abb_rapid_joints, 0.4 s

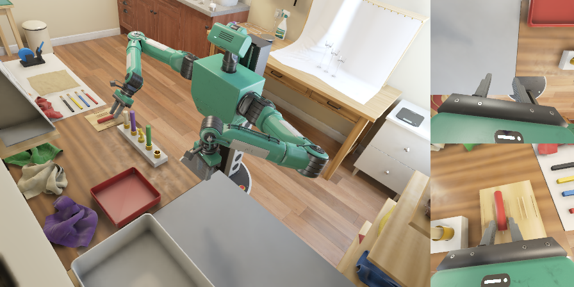R joints 102 78 -110 137 -131 64 -111, 515 -334 830, 64 1 -77, 1 -100 0, 30. L joints 115 63 -95 112 106 -101 40, 503 332 973, 1 0 -100, -17 -99 0, 48. Torso joints 463. Base. Camera 1012 760 1727, -58 -46 -67, -71 69 14
T_ROB_R: MoveAbsJ [102.2,78.3,-109.6,136.8,-131.0,64.1,-111.1], vmax, fine, tool0;
T_ROB_R: g_MoveTo 30.2;
T_ROB_L: MoveAbsJ [114.7,63.1,-95.3,112.0,106.5,-100.9,40.4], vmax, fine, tool0;
T_ROB_L: g_MoveTo 48.1;
Set_torso [463.0];
Set_base [0.0,0.0,0.0];

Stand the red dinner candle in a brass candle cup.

T_ROB_R: MoveAbsJ [101.3,78.1,-109.9,136.4,-132.2,63.4,-110.6], vmax, fine, tool0;
Set_base [0.0,-0.1,0.0];
